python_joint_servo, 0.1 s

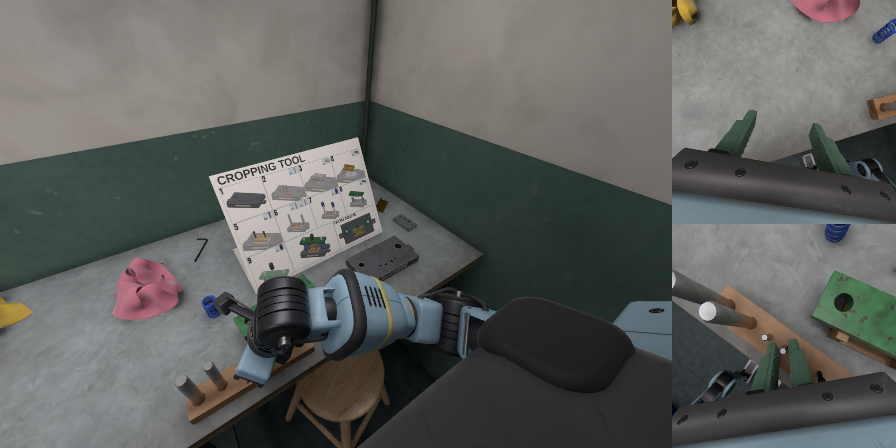R joints 64 22 -57 118 -140 94 22, 435 -26 47, 27 30 -91, 74 -67 0, 14. L joints 60 74 -35 127 -108 73 20, 461 330 146, 42 -20 -89, -44 -90 0, 68. Torso joints 425. Base. Head -32 39. Camera 177 -45 544, 66 -41 -63, -53 -85 0
right.servo_j([1.111, 0.385, -0.988, 2.067, -2.443, 1.635, 0.382])
right.gripper.move(0.014)
left.servo_j([1.054, 1.298, -0.606, 2.220, -1.891, 1.276, 0.350])
left.gripper.move(0.068)
torso.move(0.425)
base.move(0.000, 0.000, 0.000)
head.move(-0.558, 0.682)

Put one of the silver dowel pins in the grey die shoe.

right.gripper.move(0.000)
